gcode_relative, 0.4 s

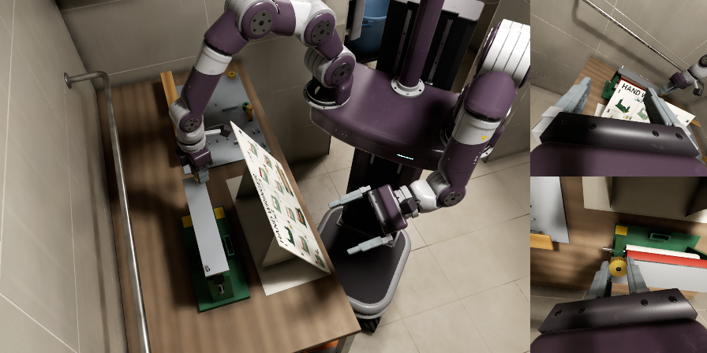R 396 -407 222, 0 -1 -100, 45 89 0, 29. L 447 16 344, 62 -71 -32, -63 -70 34, 94. Base. Camera 942 119 1170, -52 -31 -80, -47 88 -3

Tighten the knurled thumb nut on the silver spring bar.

T1 G91 G1 X0.0 Y0.0 Z0.0 A-0.3 B0.1 C-47.2 S23.1
